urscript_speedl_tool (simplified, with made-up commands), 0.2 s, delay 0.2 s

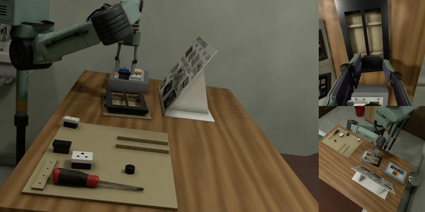R -86 316 1460, -1 100 -1, -100 -1 -3, 44. Base. Camera 454, 4 29 96, 99 -14 0

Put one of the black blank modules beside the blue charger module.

speedl(in_tool([-0.271, 0.006, 0.000, 0.00, 0.00, 0.00]), a=5)
rq_move(185)
set_base([0.000, 0.000, 0.00])
